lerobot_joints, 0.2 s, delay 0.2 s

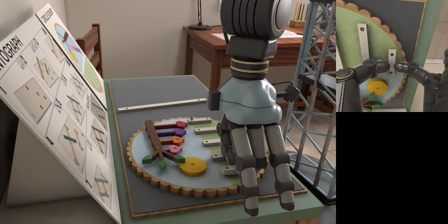R joints -40 77 -1 82 9 19 -54, 605 459 795, 1 5 -100, 8 100 5, 7, tips 0 -16 158, 30 111 168, 0 13 160, -30 110 167. Torso joints 777. Camera 882 869 1123, -29 -86 -42, -95 31 2
{"j1.pos": -40.2, "j2.pos": 77.1, "j3.pos": -1.2, "j4.pos": 81.8, "j5.pos": 9.3, "j6.pos": 19.4, "j7.pos": -54.4, "grip.pos": 4, "thumb_x.pos": 0.0, "thumb_y.pos": -16.4, "thumb_z.pos": 158.3, "index_x.pos": 30.3, "index_y.pos": 110.8, "index_z.pos": 168.0, "middle_x.pos": 0.0, "middle_y.pos": 13.4, "middle_z.pos": 160.2, "ring_x.pos": -30.3, "ring_y.pos": 110.3, "ring_z.pos": 167.0, "t1.pos": 776.6}

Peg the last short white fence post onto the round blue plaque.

{"j1.pos": -40.3, "j2.pos": 77.5, "j3.pos": -1.2, "j4.pos": 81.4, "j5.pos": 9.3, "j6.pos": 19.4, "j7.pos": -54.3, "grip.pos": 0, "thumb_x.pos": 0.0, "thumb_y.pos": -14.8, "thumb_z.pos": 156.7, "index_x.pos": 30.3, "index_y.pos": 110.7, "index_z.pos": 168.1, "middle_x.pos": 0.0, "middle_y.pos": 9.7, "middle_z.pos": 159.2, "ring_x.pos": -30.3, "ring_y.pos": 110.3, "ring_z.pos": 166.9, "t1.pos": 776.6}
